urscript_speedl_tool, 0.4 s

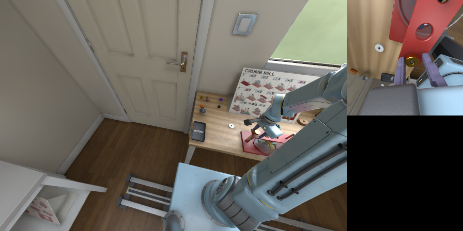R 430 530 301, 0 100 1, 31 1 -95, 34. Base. Camera 660, 0 80 60, 100 0 0

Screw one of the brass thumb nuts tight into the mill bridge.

speedl(in_tool([0.001, -0.001, 0.000, 0.00, 0.00, 0.01]), a=5)
rq_move(255)
set_base([0.000, 0.000, 0.000])
